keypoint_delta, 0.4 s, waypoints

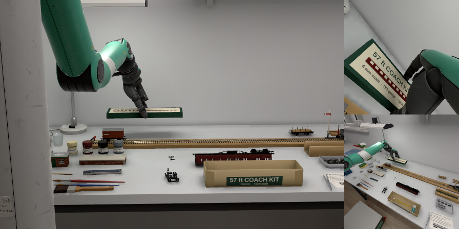R -102 370 1635, 41 91 1, -2 0 100, 51, tips 21 9 153, 21 106 155, 9 56 79. Camera 480, 0 23 97, 100 1 0

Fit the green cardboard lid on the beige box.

R579485394504495505506500475t500509500i501492500m500499501
